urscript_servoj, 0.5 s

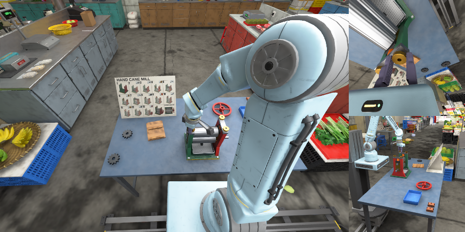R joints -4 13 16 134 -17 39 -44, 378 105 252, 0 -1 -100, -87 50 0, 29. Torso joints 595. Base. Head 0 49. Camera 18 184 779, 65 0 -76, 0 -100 0
servoj([-0.0742, 0.2276, 0.2807, 2.3428, -0.2988, 0.6793, -0.7723])
rq_move(153)
set_torso([0.595])
set_base([0.000, 0.000, 0.0000])
set_head([-0.0020, 0.8602])

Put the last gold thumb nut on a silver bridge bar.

servoj([-0.2802, 0.2484, 0.0541, 2.2978, -0.2112, 0.6903, 0.2157])
rq_move(187)
set_base([0.000, 0.000, -0.0002])
